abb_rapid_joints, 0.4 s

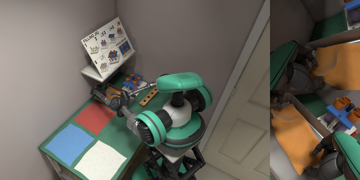R joints 82 4 -93 81 37 -99 127, 540 54 50, 16 10 -98, 69 -72 4, 16, tips 15 25 124, 15 69 125, 7 43 74, -10 40 66, -21 39 59. L joints 82 2 -43 1 97 -53 -69, 721 98 39, 7 -27 -96, -68 69 -25, 16, tips 15 -25 124, 15 -69 125, 6 -43 74, -10 -40 66, -22 -39 59. Torso joints 241. Base. Camera -395 659 1273, 56 -44 -70, -61 -79 1
T_ROB_R: MoveAbsJ [81.6,4.2,-92.7,80.9,37.1,-98.5,126.9], vmax, fine, tool0;
T_ROB_R: g_MoveTo 16.2;
T_ROB_R: Set_thumb [15.1,25.0,124.5];
T_ROB_R: Set_index [15.5,69.2,125.3];
T_ROB_R: Set_middle [6.5,43.1,73.8];
T_ROB_R: Set_ring [-9.9,40.2,66.2];
T_ROB_R: Set_little [-21.3,38.7,59.2];
T_ROB_L: MoveAbsJ [82.0,1.6,-43.5,1.2,96.7,-53.2,-69.2], vmax, fine, tool0;
T_ROB_L: g_MoveTo 16.4;
T_ROB_L: Set_thumb [15.0,-24.9,124.2];
T_ROB_L: Set_index [15.1,-69.3,125.0];
T_ROB_L: Set_middle [6.4,-43.3,74.3];
T_ROB_L: Set_ring [-10.3,-40.4,65.7];
T_ROB_L: Set_little [-21.6,-39.2,59.4];
Set_torso [240.9];
Set_base [0.0,0.0,0.0];

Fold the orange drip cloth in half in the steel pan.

T_ROB_R: MoveAbsJ [82.9,11.2,-92.3,92.0,35.3,-95.5,124.6], vmax, fine, tool0;
T_ROB_R: Set_thumb [15.0,25.1,124.5];
T_ROB_R: Set_index [15.4,69.1,125.2];
T_ROB_R: Set_middle [6.5,43.1,73.6];
T_ROB_R: Set_ring [-9.9,40.3,65.6];
T_ROB_R: Set_little [-21.1,38.7,59.3];
T_ROB_L: MoveAbsJ [82.0,1.5,-43.4,1.0,96.7,-53.2,-69.3], vmax, fine, tool0;
T_ROB_L: Set_thumb [15.0,-25.0,124.2];
T_ROB_L: Set_index [14.9,-69.0,124.9];
T_ROB_L: Set_middle [6.3,-42.8,73.8];
T_ROB_L: Set_ring [-10.5,-40.5,64.9];
T_ROB_L: Set_little [-21.0,-39.5,59.4];
Set_base [0.0,0.1,0.0];
